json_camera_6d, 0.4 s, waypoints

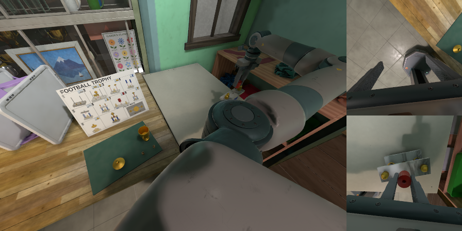R 429 -209 769, 0 65 76, 95 -24 20, 35. L -503 335 129, 0 65 76, 23 -74 63, 128. Base. Head -55 50. Camera 710, 0 -65 -76
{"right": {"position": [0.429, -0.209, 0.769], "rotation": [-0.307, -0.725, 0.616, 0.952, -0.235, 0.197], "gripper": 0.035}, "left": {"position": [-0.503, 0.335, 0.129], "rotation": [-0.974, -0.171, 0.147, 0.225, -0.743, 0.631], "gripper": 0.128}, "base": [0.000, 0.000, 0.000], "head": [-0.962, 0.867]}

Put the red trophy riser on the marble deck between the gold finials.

{"right": {"position": [0.429, -0.198, 0.780], "rotation": [-0.307, -0.725, 0.616, 0.952, -0.235, 0.197], "gripper": 0.025}, "left": {"position": [-0.503, 0.335, 0.129], "rotation": [-0.974, -0.171, 0.147, 0.225, -0.744, 0.629], "gripper": 0.128}, "base": [0.000, 0.000, 0.000], "head": [-0.961, 0.867]}
